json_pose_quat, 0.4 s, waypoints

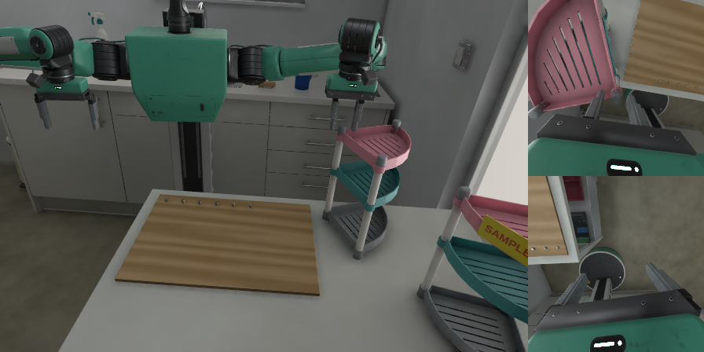R 434 -251 235, 0 0 -100, 0 -100 0, 110. L 555 451 295, 1 0 -100, -13 -99 0, 42. Base. Camera 1355 165 631, -85 10 -52, 9 99 5
{"right": {"position": [0.434, -0.251, 0.235], "rotation": [0.000, -1.000, 0.000, 0.001], "gripper": 0.110}, "left": {"position": [0.555, 0.451, 0.295], "rotation": [0.001, 0.998, -0.066, 0.005], "gripper": 0.042}, "base": [0.000, 0.000, 0.000]}

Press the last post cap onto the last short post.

{"right": {"position": [0.433, -0.251, 0.235]}, "left": {"position": [0.545, 0.447, 0.329], "gripper": 0.045}}
